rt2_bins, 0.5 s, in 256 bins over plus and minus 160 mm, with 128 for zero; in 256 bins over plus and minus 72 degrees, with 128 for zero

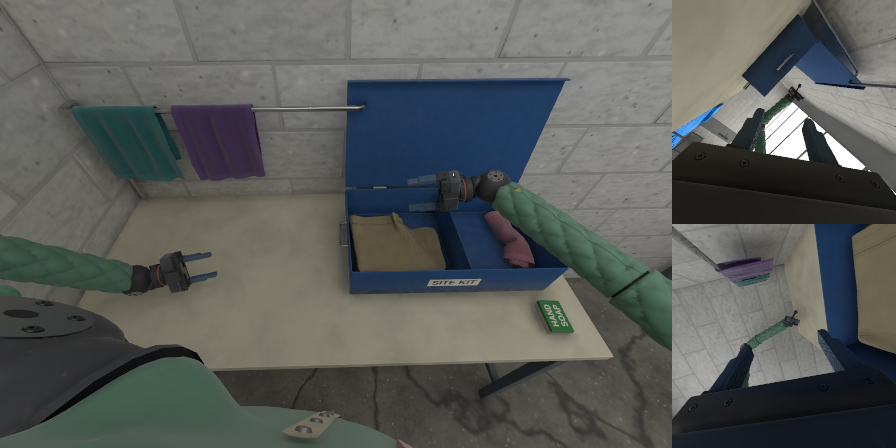R 762 29 301, -27 94 -23, 7 -22 -97, 90. L 442 549 130, 56 -83 2, 44 32 84, 54. Base. Head 20 49. Camera 135 32 859, 61 22 -76, 34 -94 0

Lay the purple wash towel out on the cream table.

0 122 182 134 141 195 120 63 176 157 137 88 165 122 121 128 128 128 128 128
